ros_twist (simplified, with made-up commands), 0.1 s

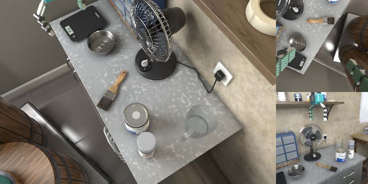R 111 543 451, 0 0 -100, 0 -100 0, 116. Camera 598 335 987, -28 28 -92, 76 65 -3

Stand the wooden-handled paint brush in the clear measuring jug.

twist: {linear: {x: 0.003, y: -0.003, z: -0.004}, angular: {x: 0.00, y: 0.00, z: 0.00}}
gripper: {position: 0.116}
